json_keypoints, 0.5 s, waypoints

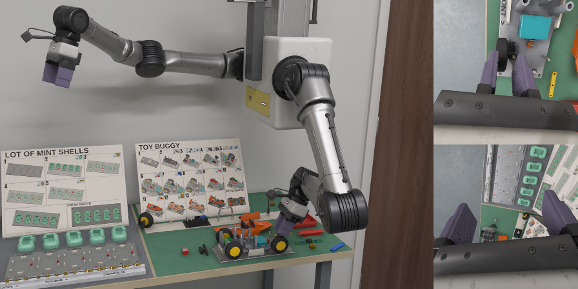R 703 20 1333, 29 11 -95, 34 -94 0, 94. L 50 160 869, 42 -4 -91, -9 -100 0, 23. Base. Camera 659 1392 1496, -29 -92 -25, -96 29 2
{"right": {"points": [668.4, 7.2, 1447.5, 683.4, 73.6, 1333.4, 722.7, -33.4, 1333.2]}, "left": {"points": [0.1, 164.1, 978.4, 48.1, 138.1, 869.4, 51.8, 180.9, 869.3]}, "base": [0.0, 0.0, 0.000]}

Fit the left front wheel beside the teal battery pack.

{"right": {"points": [668.7, 7.2, 1447.7, 683.8, 73.6, 1333.6, 723.0, -33.4, 1333.5]}, "left": {"points": [87.5, 134.1, 1029.4, 104.1, 86.5, 918.4, 134.6, 116.7, 918.3]}, "base": [0.1, 0.0, 0.000]}
